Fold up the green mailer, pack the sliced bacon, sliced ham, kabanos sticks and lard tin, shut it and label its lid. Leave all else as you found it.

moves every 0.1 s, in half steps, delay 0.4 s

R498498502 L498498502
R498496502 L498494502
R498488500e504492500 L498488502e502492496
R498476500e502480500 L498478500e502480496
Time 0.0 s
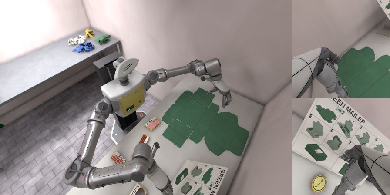C551 R510704277500600500567500426104t509490633i525612635m507613635r489613631e411681282 L606680387500600501433500575104t509510633i525388635m506387635r489387631e597682478

R498466502e502468500 L498466500e502470496
R498458502e502462500 L498458502e502460496
R498448502e504454500 L498448502e500452496
R498444502e506454500 L498442502e502454492
R498446500e506456500 L498446502e502456490
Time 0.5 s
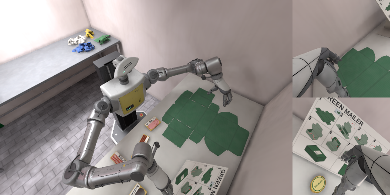C551 R510701277500600500567500426104t509490633i525612635m507613635r489613631e411678282 L606677387500600501433500575104t509510633i525388635m506387635r489387631e597680478

R500452500e504456500 L496452500e502458494
R498456502e502458500 L496456500e502458496
R498456502e502458500 L498454502e502456498
R498454500e502458500 L498454502e502458496
R498454500e502458500 L498454502e502458496
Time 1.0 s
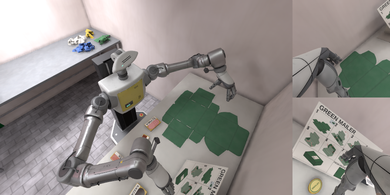C551 R510687277500600500567500426104t509490633i525612635m507613635r489613631e411666282 L607664387500600501433500575104t509510633i525388635m506387635r489387631e597668477

R498450502e504454500 L498450500e502454494
R498450502e504454500 L498448500e502452496
R498452502e502456500 L496452502e502454498
R498452502e502456500 L496452502e502458496
R498452502e502456500 L498454502e502458496
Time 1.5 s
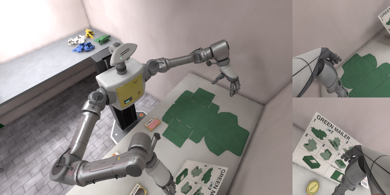C551 R510676277500600500567500426104t509490633i525612635m507613635r489613631e411655282 L606652387500600501433500575104t509510633i525388635m506387635r489387631e597656477

R498450500e504454500 L498450502e502456494
R498452500e502456500 L498452502e502454496
R498452502e502456500 L498450500e502456494
R498454502e502458500 L498454500e502458494
R498456500e502460500 L498456502e502460496
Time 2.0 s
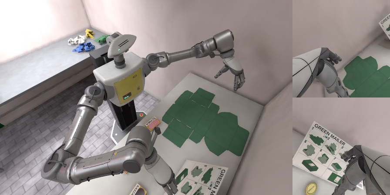C551 R510663277500600500567500426104t509490633i525612635m507613635r489613631e411642282 L606640387500600501433500575104t509510633i525388635m506387635r489387631e597644477

R498464500e502462500 L498464502e502460502
R498474502e500472500 L498474502e500470502
R496486502e502486500 L496486502e502488496
Le502502494
L498496500
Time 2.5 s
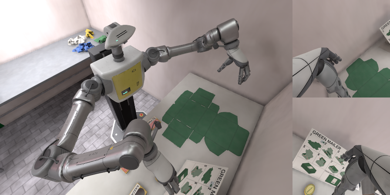C551 R510652277500600500567500426104t509490633i525612635m507613635r489613631e411630282 L606628387500600501433500575104t509510633i525388635m506387635r489387631e597632477

hold
hold
R498496502
R498494502 L498494502
R498488502e504490500 L498486502e502492494
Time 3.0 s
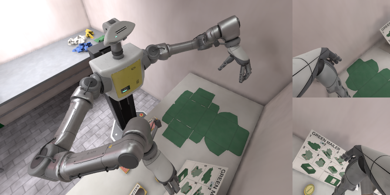C551 R510650277500600500567500426104t509490633i525612635m507613635r489613631e411626282 L606626387500600501433500575104t509510633i525388635m506387635r489387631e597628478

R498478502e504480500 L498478502e500478498
R498466502e504470500 L496466502e502468498
R496458502e504464500 L496458502e502464494
R498448500e504456500 L498448500e502458490
R498454500e506460500 L498454502e502462490
R498454502e506462500 L498454502e502462492
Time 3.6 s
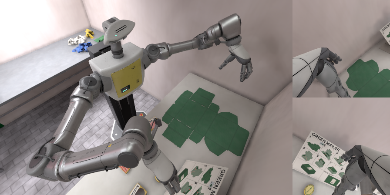C551 R510647277500600500567500426104t509490633i525612635m507613635r489613631e411624282 L607624387500600501433500575104t509510633i525388635m506387635r489387631e597626478

R498460502e504464500 L498460500e502464494
R498462502e504466500 L496462502e502464496
R498456502e504462500 L496456502e502460494
R498456502e504460500 L496454502e502460494
R496458502e502460500 L498458502e502462494
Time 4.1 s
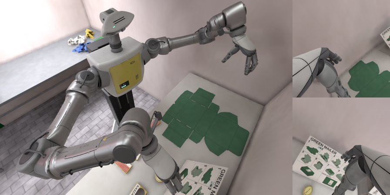C551 R510636277500600500567500426104t509490633i525612635m507613635r489613631e411613282 L607612387500600501433500575104t509510633i525388635m506387635r489387631e597615477

R496458500e502460500 L498458502e502460496
R498450500e504456500 L498450500e502454494
R498452502e504456500 L496452502e502456494
R498452502e504456500 L496452502e502456494
R498454502e504456500 L498454502e502456496
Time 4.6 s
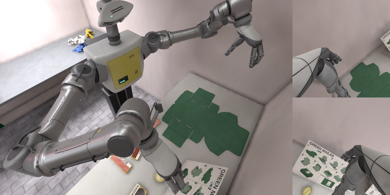C551 R510625277500600500567500426104t509490633i525612635m507613635r489613631e411603282 L606602387500600501433500575104t509510633i525388635m506387635r489387631e597605477

R498450502e504454500 L498450502e502454494
R498452502e504456500 L498450502e502456494
R496452502e504458500 L496452502e502456494
R496454500e504458500 L496454502e502456496
R498452500e504456500 L496452502e502456494
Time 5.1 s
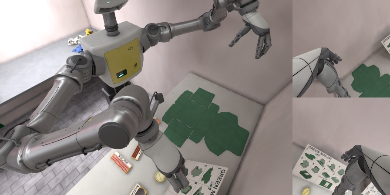C551 R510613277500600500567500426104t509490633i525612635m507613635r489613631e411591282 L606590387500600501433500575104t509510633i525388635m506387635r489387631e597592477

R498454502e504456500 L498454502e502458494
R498460502e502460500 L498460500e502460496
R498472502e502470500 L498472500e502470498
R498482502e502484500 L498482502e502484498
hold
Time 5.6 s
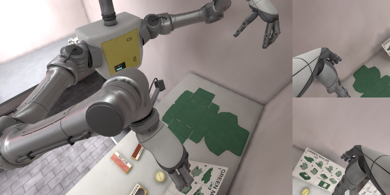C551 R510601277500600500567500426104t509490633i525612635m507613635r489613631e411578282 L606577387500600501433500575104t509510633i525388635m506387635r489387631e597580477

hold
hold
hold
R496498502
B498498502
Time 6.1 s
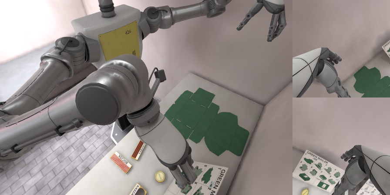C551 R510595277500600500567500426104t509490633i525612635m507613635r489613631e411572282 L607571387500600501433500575104t509510633i525388635m506387635r489387631e597573478

L496498502 B489491510
B477480521
B468471530
B465469532
B469473528
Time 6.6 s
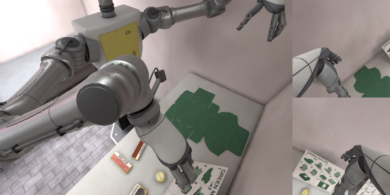C551 R510595277500600500567500426104t509490633i525612635m507613635r489613631e411572282 L607572388500600501433499574104t509510633i525388635m506387635r489387631e596573478

B479482519
hold
hold
hold
hold
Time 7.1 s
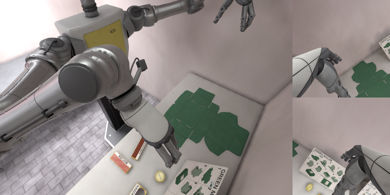C551 R501594288501600500574499433104t509490633i525612635m507613635r489613631e405571282 L586570407501600500426501567104t509510633i525388635m506387635r489387631e572573494

hold
R476488507
hold
hold
hold
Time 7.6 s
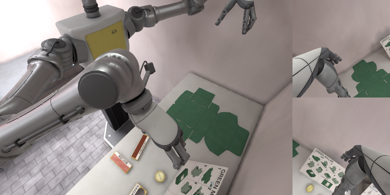C551 R507596287499600500575501433104t509490633i525612635m507613635r489613631e406572281 L591573407499600501426499567104t509510633i525388635m506387635r489387631e569574496

hold
hold
R494496508500500498500
R498500512504502494500
R511510520512504488500
